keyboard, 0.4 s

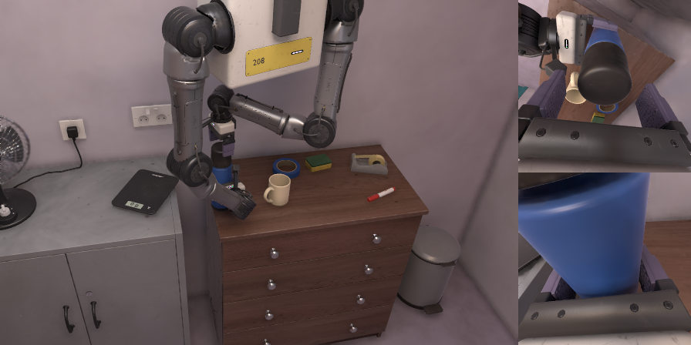R -91 1121 1397, -46 14 87, 88 0 47, 74. L -89 954 1395, 0 100 -1, -49 1 87, 94. Base. Camera 1227, 2 61 79, 100 -4 0

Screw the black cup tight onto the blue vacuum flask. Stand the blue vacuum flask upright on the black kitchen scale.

R> a1 r11 x10 L> d26 r39 s31 i1 j11
